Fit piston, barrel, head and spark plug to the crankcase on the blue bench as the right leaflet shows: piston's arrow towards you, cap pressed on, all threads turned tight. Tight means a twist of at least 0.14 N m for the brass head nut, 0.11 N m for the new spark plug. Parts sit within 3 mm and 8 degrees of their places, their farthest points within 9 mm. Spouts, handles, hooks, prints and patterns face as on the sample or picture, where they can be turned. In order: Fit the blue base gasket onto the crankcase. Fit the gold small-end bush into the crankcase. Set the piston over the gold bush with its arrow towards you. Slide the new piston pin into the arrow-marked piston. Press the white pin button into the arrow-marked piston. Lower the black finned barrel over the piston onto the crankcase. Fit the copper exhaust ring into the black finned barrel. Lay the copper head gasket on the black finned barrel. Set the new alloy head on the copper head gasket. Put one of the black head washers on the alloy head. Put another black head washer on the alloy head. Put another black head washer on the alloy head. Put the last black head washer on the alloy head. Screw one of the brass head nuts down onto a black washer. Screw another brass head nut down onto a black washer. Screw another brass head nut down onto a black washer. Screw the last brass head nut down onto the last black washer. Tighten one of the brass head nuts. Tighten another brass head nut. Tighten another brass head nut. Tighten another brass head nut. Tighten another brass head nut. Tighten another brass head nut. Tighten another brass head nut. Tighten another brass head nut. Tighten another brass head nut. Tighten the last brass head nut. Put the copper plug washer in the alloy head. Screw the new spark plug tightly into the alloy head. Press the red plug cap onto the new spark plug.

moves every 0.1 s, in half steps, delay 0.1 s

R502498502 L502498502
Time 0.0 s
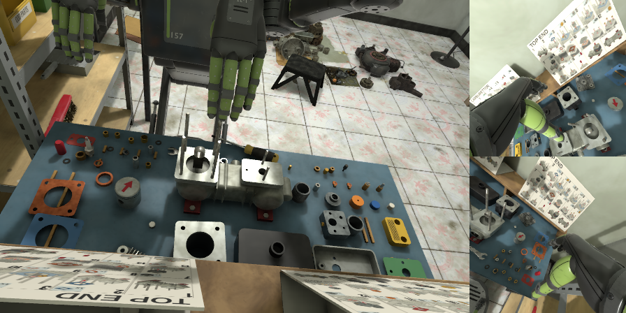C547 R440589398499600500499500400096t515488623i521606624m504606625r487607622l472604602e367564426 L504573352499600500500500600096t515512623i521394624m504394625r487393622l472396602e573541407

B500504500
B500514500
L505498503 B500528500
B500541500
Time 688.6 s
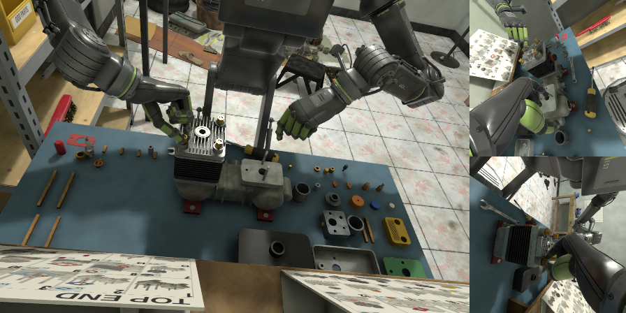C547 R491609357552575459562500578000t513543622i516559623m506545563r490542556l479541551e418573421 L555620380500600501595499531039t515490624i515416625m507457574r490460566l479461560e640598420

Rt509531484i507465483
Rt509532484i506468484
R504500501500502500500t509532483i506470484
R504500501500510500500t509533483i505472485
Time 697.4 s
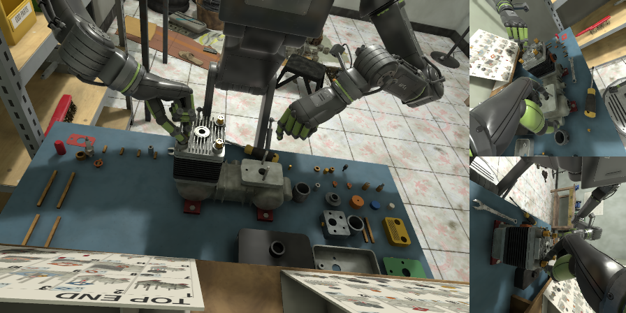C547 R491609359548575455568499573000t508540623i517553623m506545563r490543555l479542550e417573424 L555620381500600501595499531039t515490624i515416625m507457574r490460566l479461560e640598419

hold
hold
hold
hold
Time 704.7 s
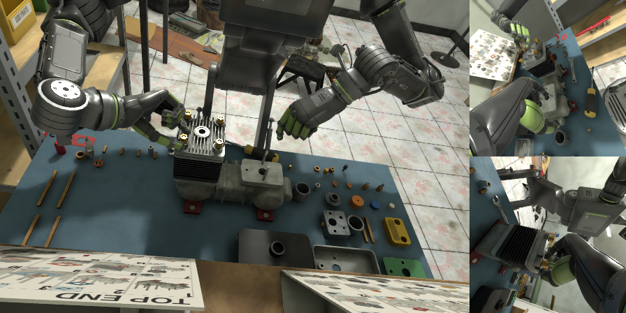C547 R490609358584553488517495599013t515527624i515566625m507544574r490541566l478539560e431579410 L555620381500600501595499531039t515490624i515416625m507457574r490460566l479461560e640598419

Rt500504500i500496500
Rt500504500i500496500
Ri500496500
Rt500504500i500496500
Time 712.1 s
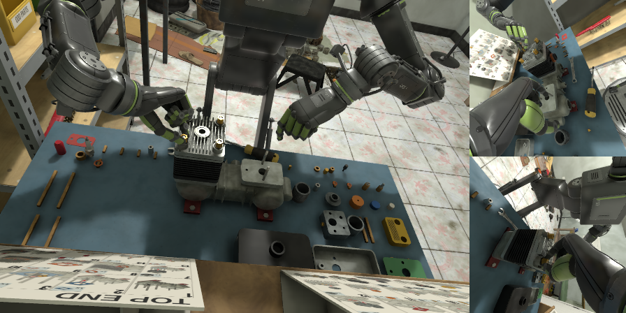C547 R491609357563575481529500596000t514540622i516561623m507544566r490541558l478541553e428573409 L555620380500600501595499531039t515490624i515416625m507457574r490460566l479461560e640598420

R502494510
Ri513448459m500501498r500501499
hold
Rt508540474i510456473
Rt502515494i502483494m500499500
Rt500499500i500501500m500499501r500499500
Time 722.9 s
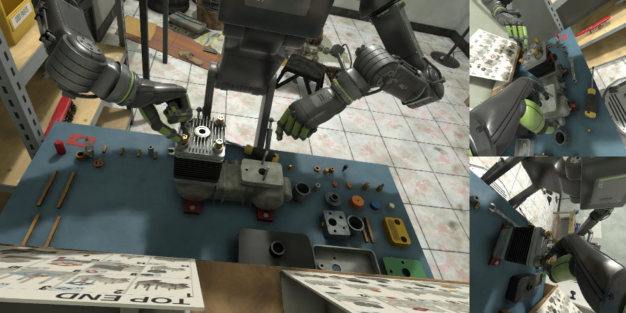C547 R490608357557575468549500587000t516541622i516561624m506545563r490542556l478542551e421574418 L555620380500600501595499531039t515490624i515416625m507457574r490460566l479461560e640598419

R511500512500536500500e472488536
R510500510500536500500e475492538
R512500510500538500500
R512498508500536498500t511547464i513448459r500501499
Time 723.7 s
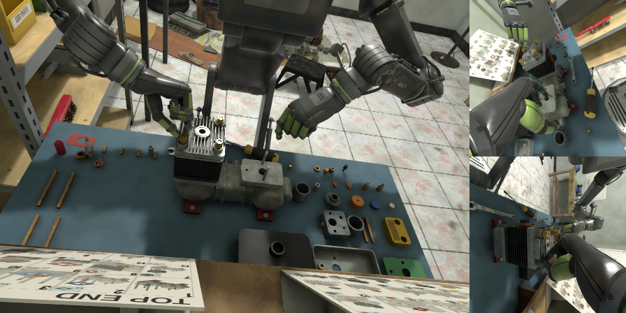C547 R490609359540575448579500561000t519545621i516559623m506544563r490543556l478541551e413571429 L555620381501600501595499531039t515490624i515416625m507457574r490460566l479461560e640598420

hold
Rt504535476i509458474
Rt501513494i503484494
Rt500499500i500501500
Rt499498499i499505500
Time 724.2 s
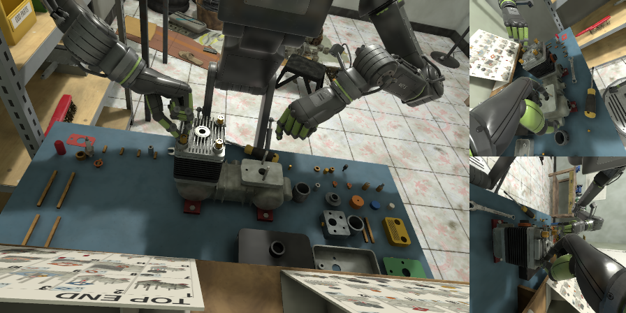C547 R490608359540575448579500561000t520543621i517557623m506544563r490543556l478541551e413571429 L555620381500600501595499531039t515490624i515416625m507457574r490460566l479461560e640598420

R502498500500500500500t498497500m500500501r500500501
Rt497502499i499499500
Rt498503500i500493500
Rt499504500i501492500
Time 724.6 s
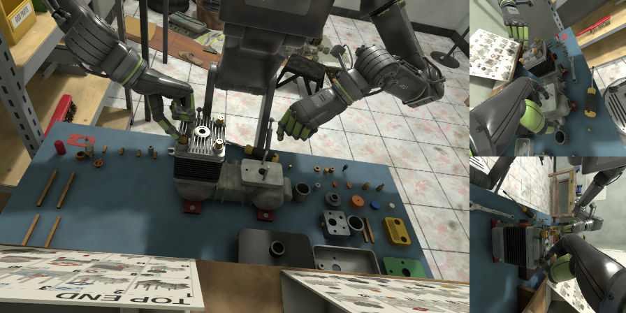C547 R491608359540576448579500561000t520541621i516561623m506544563r490543556l478541551e413571429 L556620380500600501595499531039t515490624i515416625m507457574r490460566l479461560e640598420

Rt499504499i501492499
Rt499503498i501493498
R502498502t499499499i501498498
R501498506t499498498
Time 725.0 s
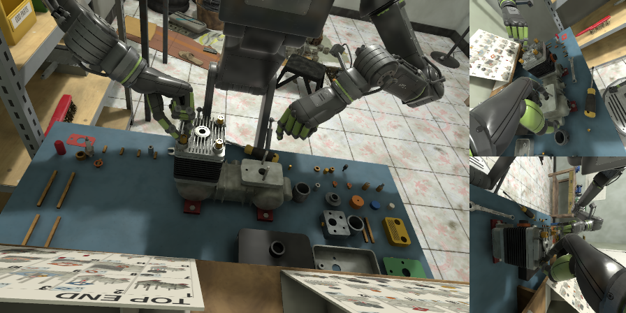C547 R490608359541575448579500561000t519540622i516558624m507544563r490543556l478541551e413571429 L555620381500600501595499531039t515490624i515416625m507457574r490460566l479461560e640598420

R499498506i500499498
R499498506t499501498
hold
Rt500499501i500501500
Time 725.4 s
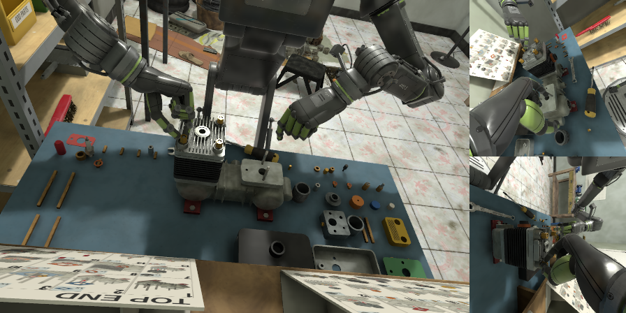C547 R490608360540575448579500561000t518539620i516558622m507545564r490543556l478541551e413571430 L555620380500600501595499531039t515490624i515416625m507457574r490460566l479461560e640598419

Rt499491503i499505502m500499503r500499502l500500502
Rt498490503i499506502m500499505l500499503
R502498500500490500500t498491503i499506502r500497504
R499498496500472500500i499504501r500497504l501498505
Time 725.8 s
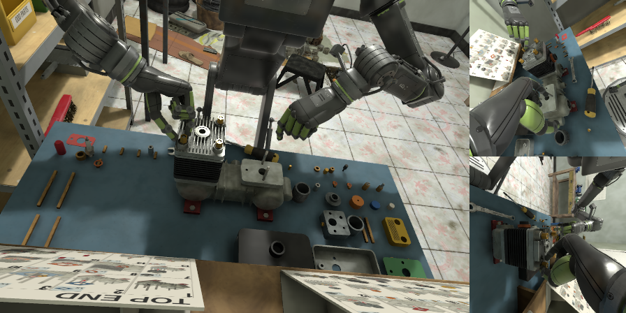C547 R490608360541575449578500562007t517531623i516563624m507543567r490542558l478541553e413571430 L555620380500600501595499531039t515490624i515416625m507457574r490460566l479461560e640598420

R501498494500462500500t499497501i500503501m500500502r500497504l500500503
R503498493500460500500m500500502r500500502l500500503
R503498493500460500500m500500502r500500502l500500502
R501498496498460500500m500500502r500500502
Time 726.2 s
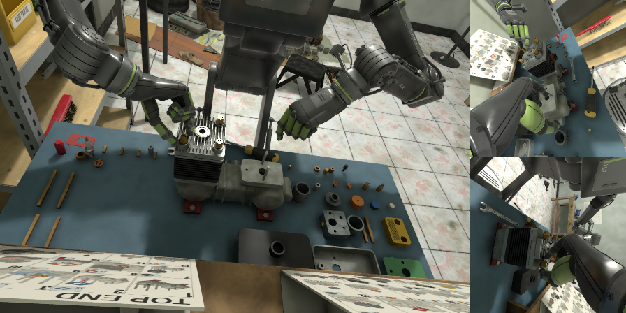C547 R490608359554575462558499581013t516527624i515567625m507543570r490539563l478540557e418573422 L555620380500600501595499531039t515490624i515416625m507457574r490460566l479461560e640598420

R502498498498470500500m500500502r500500502
R502498500m500500502l500500501
Rm500500502r500501501
Rm500500502r500501501l501499501
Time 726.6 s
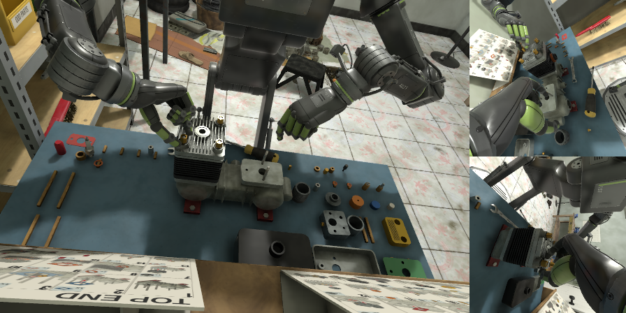C547 R491608358560575471543500590013t516527624i515567625m507543572r490540565l478540559e423575415 L555620380500600501595499531039t515490624i515416625m507457574r490460566l479461560e640598420

hold
Rt500504500i500496500
R502498502500500502500
Ri500496500
Rt499503500i500496500
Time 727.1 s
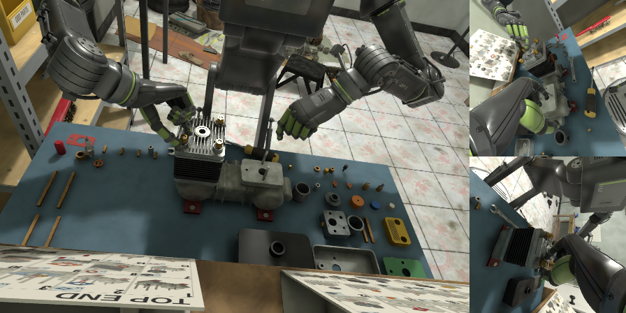C547 R491608358559575471544500590008t516530624i516564625m507543574r490540566l479539560e423574415 L555620380500600501595499531039t515490624i515416625m507457574r490460566l479461560e640598420

Ri500495500
Rt499503500i500495500
Rt500503500i501495500
Rt500503501i500499500
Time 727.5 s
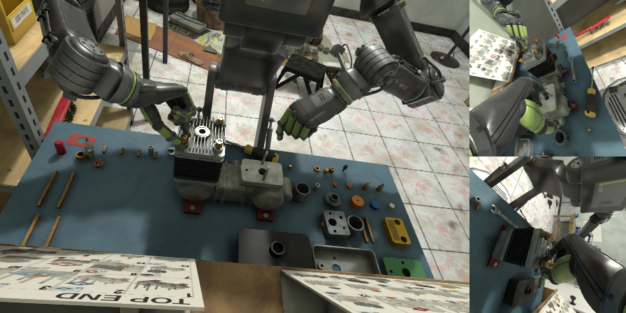C547 R491608358559575471543500590003t515533624i516559626m507543574r490540566l479539560e423574415 L555620380500600501595499531039t515490624i515416625m507457574r490460566l479461560e640598420

Rt501512496i502486495l500500499
Rt504534483i507465480m500500498r500500498l500500498
Rt509550464i513451460m500500497r500500497l500500497
Rt510552459i514450454m500500497
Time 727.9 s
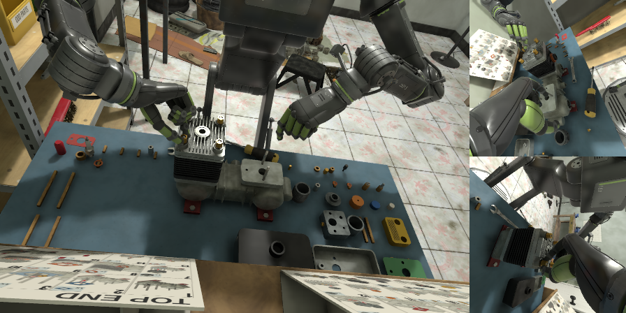C547 R491608358559575471543500590000t515536624i516557625m507543573r490540565l479539558e423574415 L555620380500600501595499531039t515490624i515416625m507457574r490460566l479461560e640598420

R501496504i514449454m500500497r500500497l501501497
Rt509549462m500500497r500500497
Rt509546464i515445453m500500497l501501498
Rt509546465m500500497r499500497l500500498
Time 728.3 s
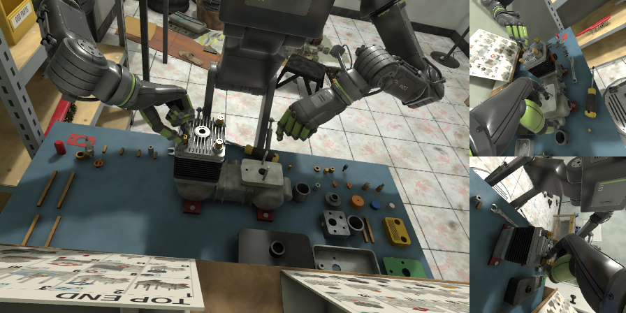C547 R490609357559575471544500590000t515540622i516561624m507543569r491540561l479540555e423574415 L555620380500600501595499531039t515490624i515416625m507457574r490460566l479461560e640598420

Rt509545467i514446457l500500498
Rt503525488i506469486r500500499l500500499
Rt500500499i500501500m500500502r501500502l501500501
Rt500500499i500502500m500500502
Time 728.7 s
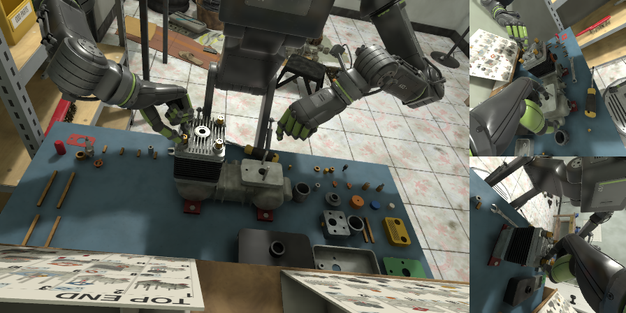C547 R491608358559575471544500590000t515538623i516559625m507543566r490540559l479540553e423574415 L555620380500600501595499531039t515490624i515416625m507457574r490460566l479461560e640598420

hold
Rt500504499
Ri500498500
R501496504502496500500t500505499i500496500
R499496504502492500500t500506498i500497500
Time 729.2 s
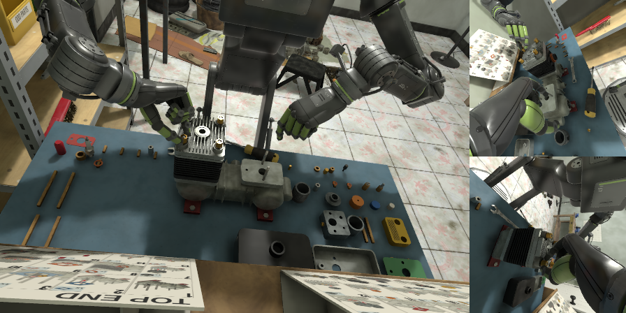C547 R491608358559575471544500590003t515535623i516561624m507543568r491540561l480540554e423574415 L555620380500600501595499531039t515490624i515416625m507457574r490460566l479461560e640598420

R499496504500494500500t501502500i500499500m499500506r499500505l499499505
Rt502510497i502491497m499500504r499501503l499500503
Rt503517494i503484493m500501499r499501499l500501499
Rt502515495i502488495m500500497r500500497
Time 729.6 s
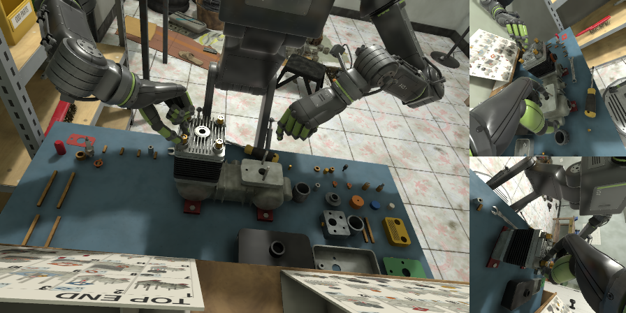C547 R490608358560575474540500592001t515535623i516558624m506543572r490540564l478539558e424574414 L555620380500600501595499531039t515490624i515416625m507457574r490460566l479461560e640598420

Rt501513496i501490497m500500497r500500497
R500498502i501491497m500500497r500500497l500501498
R502498502t501512496i501491497m500500497l500500498
Rt501509498i501494498m500500497r500501497l500501498
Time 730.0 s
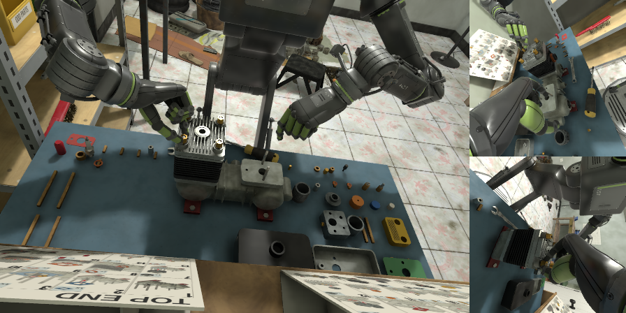C547 R490608358560575474540500592001t515535623i516558624m506544568r490540560l479541554e424574414 L555620380500600501595499531039t515490624i515416625m507457574r490460566l479461560e640598420

Rt501506499i501497499m500500497l500501498
Rt500504499i500498499
Rt500503499i500499500m500501499r499501500
Rt500502499i499500500m500500501r500501501l501499501
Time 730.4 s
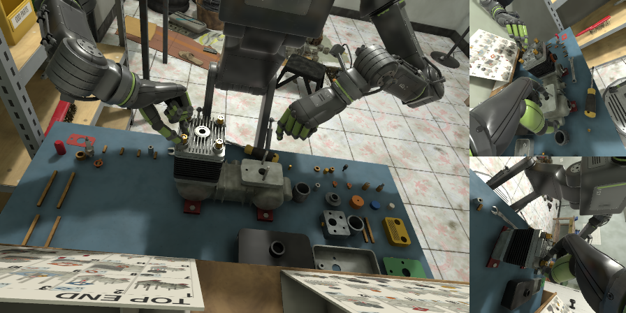C547 R490608358560575474540500592003t515534624i516560625m507544565r490542558l478541552e424574414 L555620380500600501595499531039t515490624i515416625m507457574r490460566l479461560e640598420

R504498501t500501500i500499500m500500501r500500501l500500501
Rt500500501i500499500m500499500r500499500l500501500
Rt500499500i500501500l500501499
Rr500500499
hold
Ri500499500
hold
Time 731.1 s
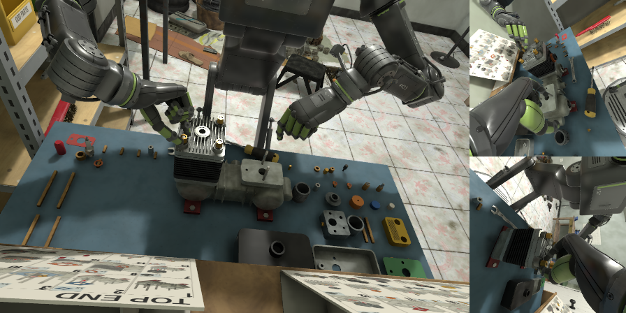C547 R491608358560575474540500592004t515533624i516560625m507543565r490541557l478542552e424574414 L555620380500600501595499531039t515490624i515416625m507457574r490460566l479461560e640598420

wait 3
Rt500504501i500497501m500500510r500499509l501497508
hold
R500496502t500499500i500495500
Rt502515494i503485494m499501501r500500501l500500501
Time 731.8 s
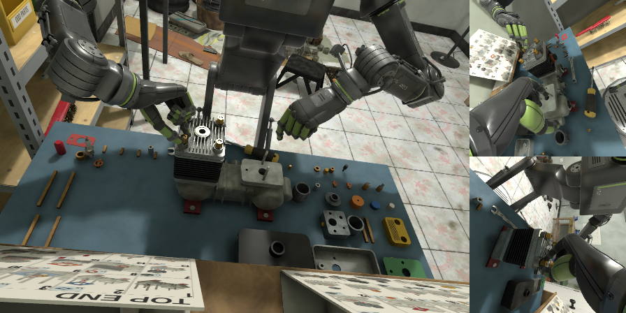C547 R491608358560575474540500592003t515533625i516559626m507543574r490540566l479539559e424574414 L555620380500600501595499531039t515490624i515416625m507457574r490460566l479461560e640598420

Rt505538480i508464478m500500497r500500497l500500498
Rt509552462i513452459
Rt510554458i513450455m500500497r500500497l501500497
Rm500500497r500500497
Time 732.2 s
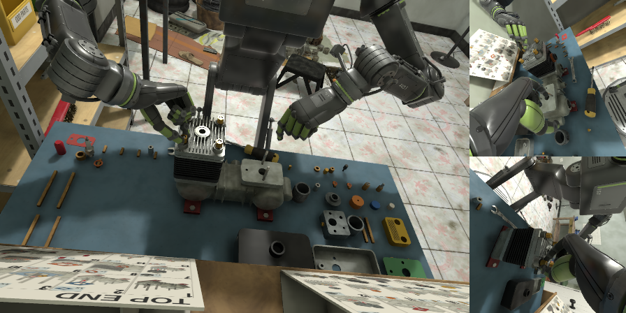C547 R491608358560575473541500591000t516538623i516558625m507543571r490540563l479539557e424574414 L555620380500600501595499531039t515490624i515416625m507457574r490460566l479461560e640598420

Rt509550462i514447455m500500497r500500497l501501498
R506498509t509547464i515445454m500500497r500500497l500500498
R508498511i515444453m500500497r500500497l500500498
hold
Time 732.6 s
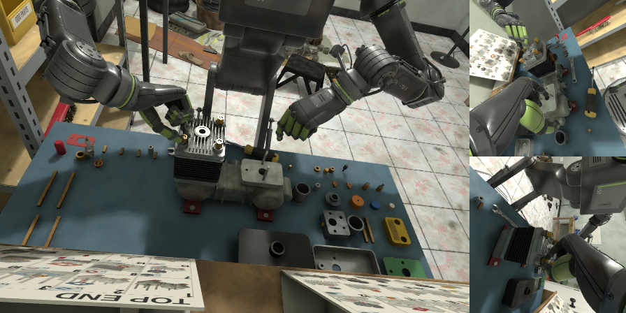C547 R490608357560575473541500591000t515541622i516561624m507544567r490540559l479539554e425574414 L555620380500600501595499531039t515490624i515416625m507457574r490460566l479461560e640598420

R508500509m500500497r500501498l500501498
hold
R508498511502502502500e498494500
R508498511502514502500m500501498r499501499l500501499
R509498513500528500500
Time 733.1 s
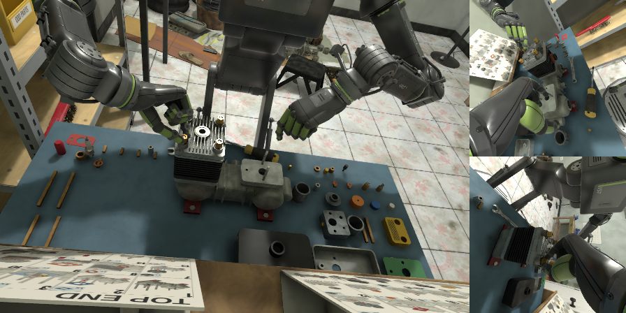C547 R491608357560576473542500591000t515541622i516561624m507544564r491541557l479540552e424574414 L555620380500600501595499531039t515490624i515416625m507457574r490460566l479461560e640598420

R509498513500534498500
R511498512500534500500i514445454r500501499l500501499
R511498512500534500500
R510496510500530498500
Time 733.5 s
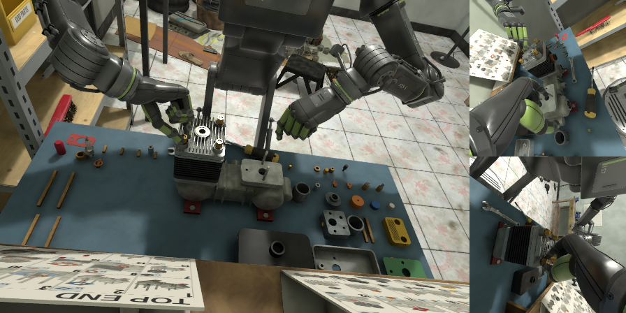C547 R491609358552576460561500579000t513540622i516561624m507545563r490542557l478542551e419574421 L555620380500600501595499531039t515490624i515416625m507457574r490460566l479461560e640598420

R510496508500518498500t512548463i513446457r500501500
hold
Rt514549462
hold
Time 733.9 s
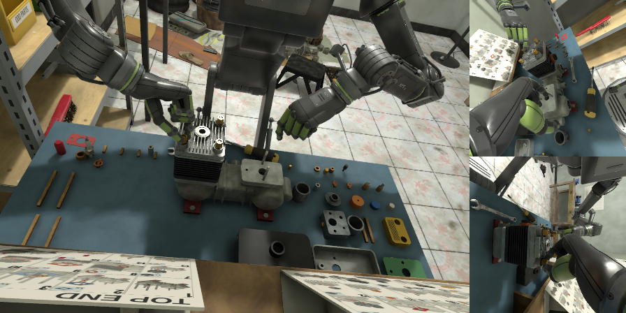C547 R491609358546576453572499569000t511540622i517560623m507545563r490543556l478542551e416573425 L555620380500600501595499531039t515490624i515416625m507457574r490460566l479461560e640598420

R509496506498504500500
R511498506498512500500
R511498506500516500500
R511498504500512500500
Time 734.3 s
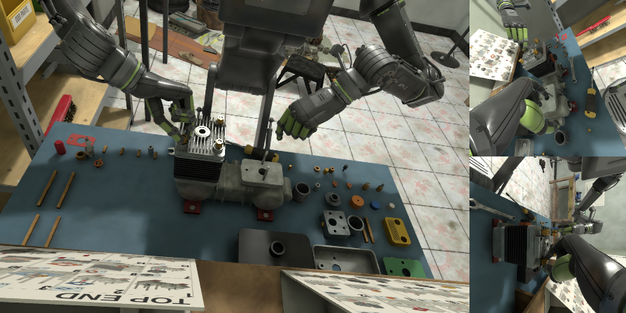C547 R491609358542576450577499564000t511540623i517560623m507545563r490543556l478542551e415573427 L555620380500600501595499531039t515490624i515416625m507457574r490460566l479461560e640598420

hold
Rt515549461i513447458
hold
Rt511538477i508458475
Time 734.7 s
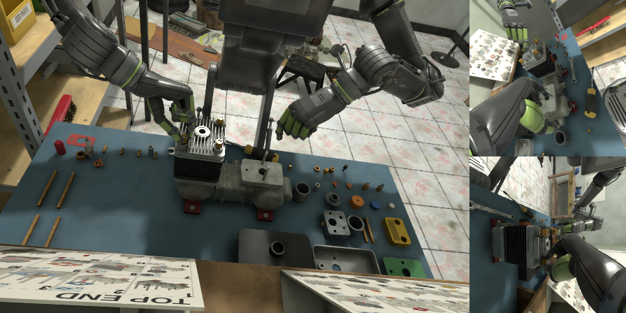C547 R491609358541576450578499563000t511540623i517560623m507545563r490543556l478542551e415573427 L555620380500600501595499531039t515490624i515416625m507457574r490460566l479461560e640598420

Rt503513496i502486496
Rt500499500i500501500
hold
hold
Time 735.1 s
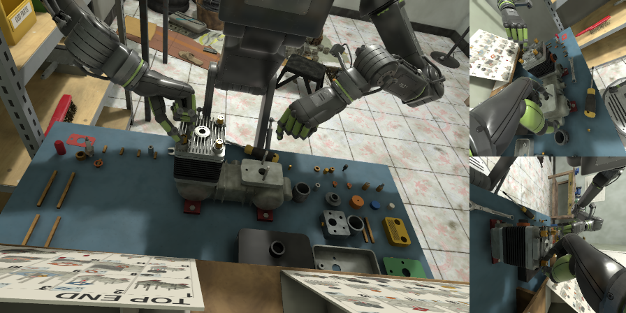C547 R492609358541576450578499563002t511535624i517559623m507545563r490543556l478542551e415573427 L555620381500600501595499531039t515490624i515416625m507457574r490460566l479461560e640598420

Ri500501500
R501498504500496500500t504505499i499502501m500499511r500497509l501497508
R499496504500482500500t505514496i500493498m500499508r500498507l501497506
R498496502498470500500t505519492i502483494m500500503r500499502l501499503e517500470
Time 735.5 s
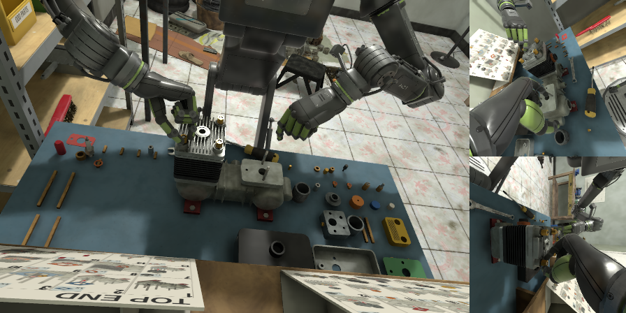C547 R492609358543576451576499565000t513537623i516562624m507543569r490541561l479540555e415573427 L555620380500600501595499531039t515490624i515416625m507457574r490460566l479461560e640598420

R496496503498464500500t504523490i503482493m500500497r500500497l500501498
R496494503500462500500t503520492i502486495r500500497
R496494503500460502500t503516494i502489496m500500497r500500497l500501498
R494494503500464502500t502512496i501493498m500500497l500501498
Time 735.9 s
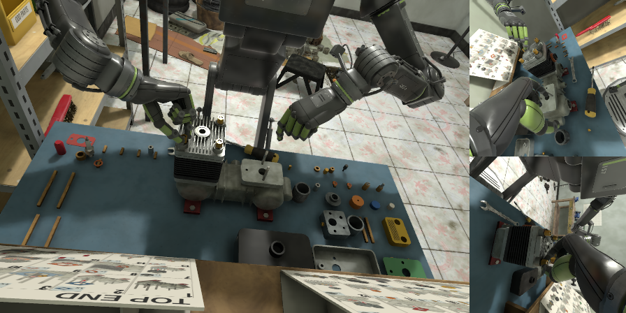C547 R491608358556575465553500585000t514539623i516560624m507543567r490541559l479540554e421574418 L555620380500600501595499531039t515490624i515416625m507457574r490460566l479461560e640598420

R497496505500480500500t501509497i501496499m500500497r500501497l500501498
R499496506t500506498i500499499m500501497l500501498
Rt500504499i500501500
Rt500504499i500502500m500501500r499501500
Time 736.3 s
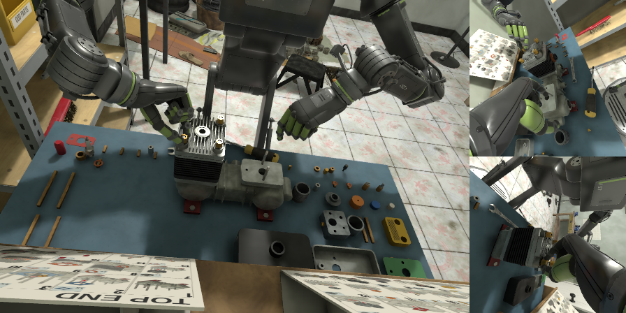C547 R491608358559575470545500589002t514536624i516561624m507544563r490542557l478542552e423574416 L555620380500600501595499531039t515490624i515416625m507457574r490460566l479461560e640598420

Rt501511496i501496499m500500503r500500502l501499502
R503500504t505530486i504477490r500500503
R505500503t508547470i508460475r500500502
Rt511553458i509455464m500500499r500501499l500500499
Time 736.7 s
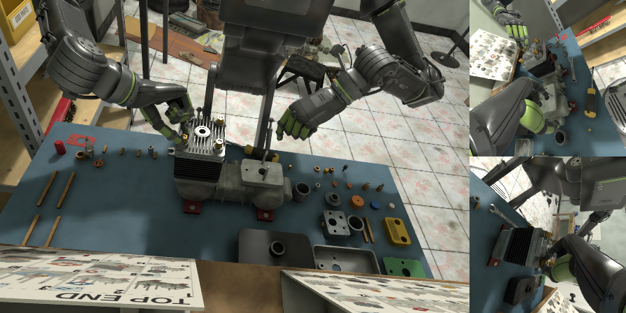C547 R491608358559575470545500589000t515537624i518559623m507544566r490542559l479541553e423574416 L555620380500600501595499531039t515490624i515416625m507457574r490460566l479461560e640598420

R503500506m500500498r500501498
Ri510455464m500500498r500501498l500501498
Rt510550460m500501498r499501498
Rt510549461
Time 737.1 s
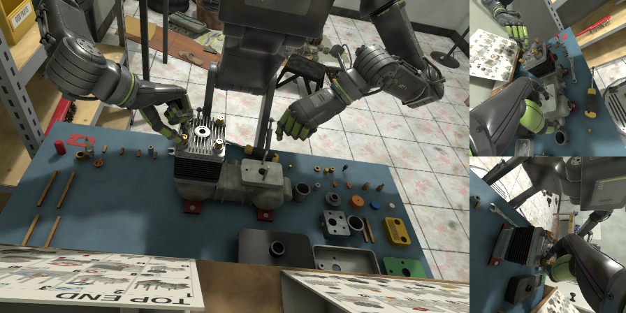C547 R490608357559575470546500589000t514541622i516561623m507545563r490543556l478542551e423574416 L555620380500600501595499531039t515490624i515416625m507457574r490460566l479461560e640598420

hold
hold
R506498509500502502500
R506498511500518500500
R509498513500534500500
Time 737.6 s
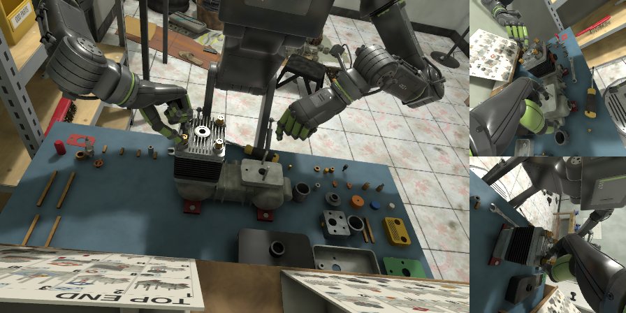C547 R490609357557575467551500586000t514540622i516561622m507545563r489543556l478542551e421574418 L555620380500600501595499531039t515490624i515416625m507457574r490460566l479461560e640598420

R509498513500542500500
R511496512500544500500e470488543
R511496512500544500500
R510496510500540500500t514550460i510455468
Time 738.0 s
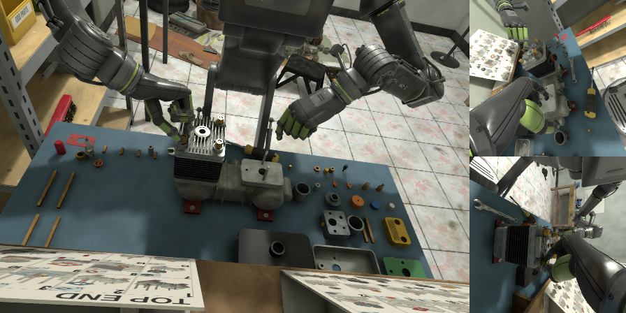C547 R491609358543576451575500566000t511539622i517559621m507545563r489543556l478542551e415572427 L555620380500600501595499531039t515490624i515416625m507457574r490460566l479461560e640598420

R510496508500524498500
Rt516551459i510457470
hold
hold
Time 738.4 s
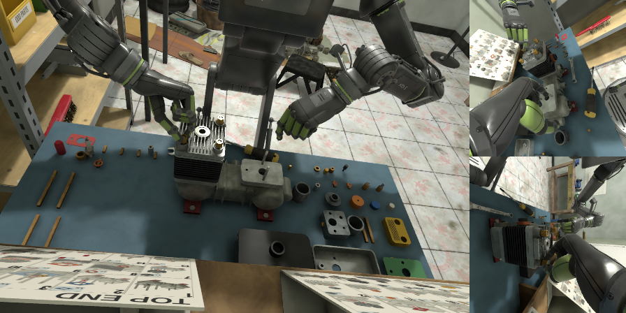C547 R491609358538576447582499557000t510539622i517558621m507545563r489543556l478542551e413572429 L555620380500600501595499531039t515490624i515416625m507457574r490460566l479461560e640598420

R509496504498508502500
R511496504498516502500
R509496504498512500500
Rt517552458i509458471
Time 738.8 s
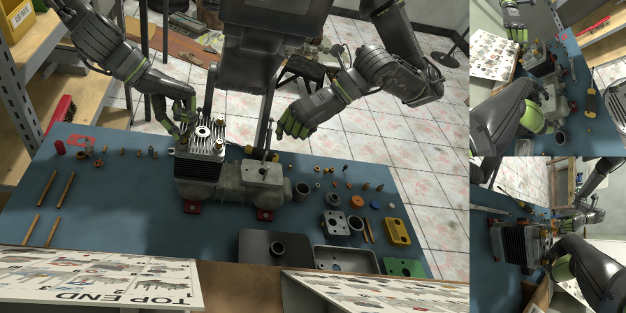C547 R491609358534576445586499552000t509539622i517558620m507545563r489543556l478542551e412571431 L555620381500600501595499531039t515490624i515416625m507457574r490460566l479461560e640598420

R509496502
hold
Rt515545471i507466481
Rt505517494i502487496
Rt500499500i500501500
Rt500499499i500505501
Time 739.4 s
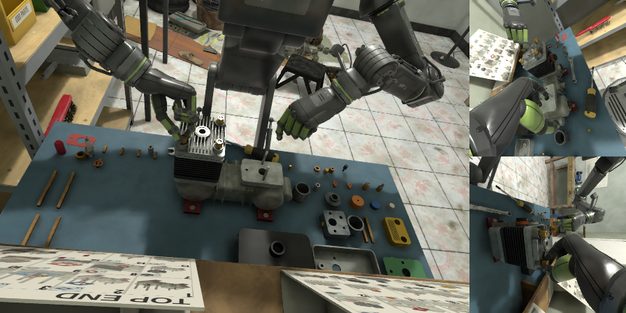C547 R491609359535576445585499552000t509537623i518556620m507545563r489543556l478542551e412571431 L555620380500600501595499531039t515490624i515416625m507457574r490460566l479461560e640598420

Rt500499499i499506501
Rt500500499
Ri499500500
R499498504t500501499i500496499
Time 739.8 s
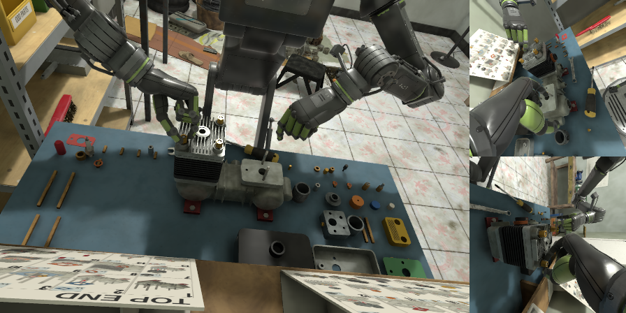C547 R492609358534576444586499552005t509533623i517562621m507545563r489543556l478542551e413571430 L555620380500600501595499531039t515490624i515416625m507457574r490460566l479461560e640598420

R499498504i500493499
R499498504
R499498504i501495499
Rt501503499i501495499
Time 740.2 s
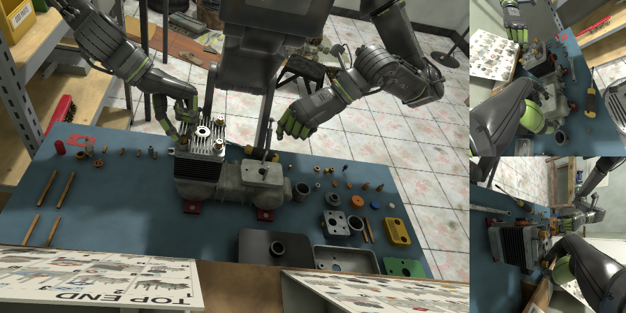C547 R492609359534576444586500552004t509533622i517558621m507545563r489543556l478542551e412571431 L555620380500600501595499531039t515490624i515416625m507457574r490460566l479461560e640598420

R498496502t502505498i501494498
R500490502t502506498
R500482502t503507498i501494498
R500476502t503507497i501494497
